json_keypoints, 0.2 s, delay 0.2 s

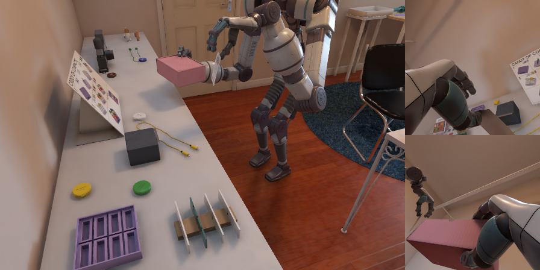R 671 -155 968, 71 71 1, -2 1 100, 68, tips 22 15 153, 30 103 155, 6 104 155. L 772 266 1152, 64 3 -77, -77 -3 -64, 43, tips 21 -26 153, 30 -90 154, 6 -90 154. Base. Camera 1389 1044 1448, -47 -68 -56, -81 58 -2
{"right": {"points": [586.2, -239.8, 966.7, 672.2, -155.4, 924.4, 670.1, -154.9, 1012.2], "thumb": [21.8, 15.1, 153.1], "index": [29.7, 103.0, 154.6], "middle": [6.3, 103.6, 154.5]}, "left": {"points": [695.5, 262.2, 1244.3, 748.1, 264.7, 1131.9, 796.6, 266.7, 1172.4], "thumb": [21.4, -26.1, 153.1], "index": [29.6, -89.7, 154.4], "middle": [5.9, -89.7, 154.1]}, "base": [0.0, 0.0, 0.000]}

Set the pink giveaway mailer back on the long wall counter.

{"right": {"points": [586.0, -239.5, 966.6, 672.1, -154.7, 932.6, 669.9, -154.9, 1005.9], "thumb": [24.5, 45.1, 148.1], "index": [28.9, 85.0, 152.6], "middle": [6.7, 91.9, 152.5]}, "left": {"points": [694.8, 262.5, 1244.7, 747.7, 264.8, 1132.5, 795.9, 266.8, 1173.0], "thumb": [21.3, -26.0, 153.1], "index": [29.6, -89.2, 154.3], "middle": [6.0, -89.2, 154.1]}, "base": [11.5, 9.2, -0.200]}
